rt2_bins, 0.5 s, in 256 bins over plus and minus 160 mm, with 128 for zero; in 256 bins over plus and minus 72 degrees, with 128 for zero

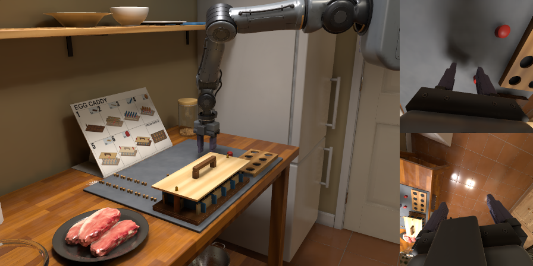R 390 -29 443, 0 0 -100, 0 -100 0, 94. L 250 640 55, 0 0 -100, -49 -87 0, 46. Base. Camera -1097 579 559, 95 6 -30, 6 -100 -1

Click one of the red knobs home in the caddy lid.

0 128 128 128 128 128 128 0 128 128 128 128 128 128 129 108 123 128
